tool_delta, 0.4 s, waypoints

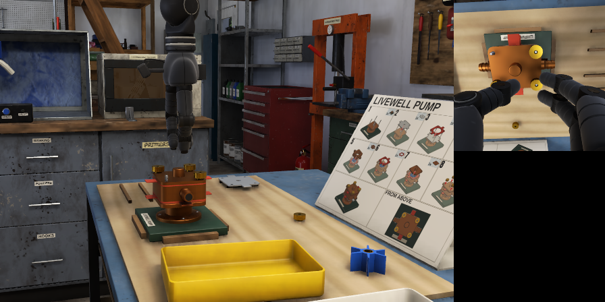R -89 152 1059, 1 100 0, -21 0 98, 27, tips 0 -26 176, 15 24 178, -15 24 178. Base. Camera 331, 0 16 99, 100 -1 0

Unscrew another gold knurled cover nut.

R549507514500501557499t500500500i500500500m500500500 B500500500
